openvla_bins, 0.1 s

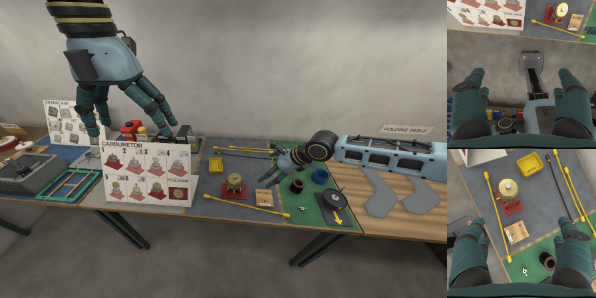R 185 80 588, -36 40 84, 49 -68 54, 112, tips 19 -66 131, 19 66 131, -19 66 131, -19 -66 131. L -167 -45 279, 0 75 66, 100 1 -1, 112, tips 19 66 131, 19 -66 131, -19 -66 131, -19 66 131. Base. Camera 677, 0 -75 -66

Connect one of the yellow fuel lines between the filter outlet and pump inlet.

138 132 120 117 132 113 255 128 128 128 128 128 128 128 128 128 128 128 128 128 128 128 128 128 128 255 128 128 128 128 128 128 128 128 128 128 128 128 128 128 128
